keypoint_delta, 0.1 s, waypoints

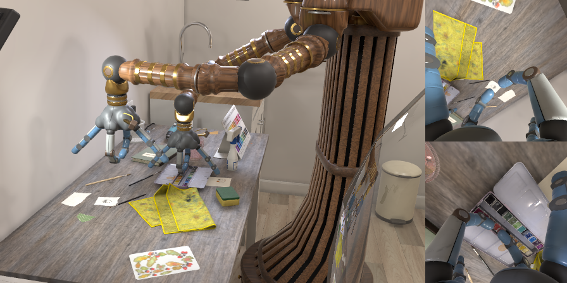R -98 733 1747, 0 100 -2, -19 -2 -98, 17, tips 0 -19 163, 139 0 163, 0 18 163, -139 0 163. L -274 530 1339, 0 100 1, -19 0 -98, 20, tips 0 20 163, 146 0 157, 0 -20 163, -146 0 157. Base. Camera 749, 1 33 95, 100 -3 0

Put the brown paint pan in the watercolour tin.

R500490501500500504498500495t500498500i506500495m500502500r494500495 L500500500t500500500i500500500m500500500r501500500 B500500500
